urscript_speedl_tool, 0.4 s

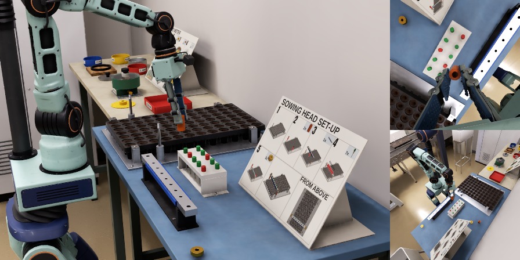R -65 558 1696, 17 98 -8, -39 0 -92, 22. Base. Camera 1656, -1 34 94, 100 4 0

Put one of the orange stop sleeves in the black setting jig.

speedl(in_tool([-0.167, -0.149, -0.089, -0.01, 0.01, 0.13]), a=5)
rq_move(254)
set_base([0.000, 0.000, 0.000])
